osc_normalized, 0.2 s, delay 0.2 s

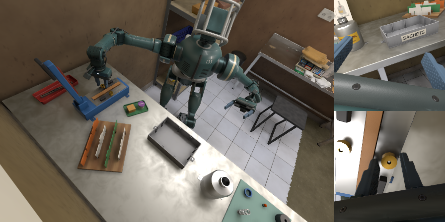R 428 -500 889, 0 0 -100, 5 -100 0, 33. L 382 272 946, 75 -66 -6, -62 -66 -42, 110. Base. Camera 982 -134 1585, -59 3 -81, -21 96 19

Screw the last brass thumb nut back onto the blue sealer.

[0.002, 0.000, 0.002, -0.001, 0.000, 0.613, 0.40, 0.000, 0.000, 0.000, 0.000, 0.000, 0.000, -1.00, 0.000, 0.000, 0.000]
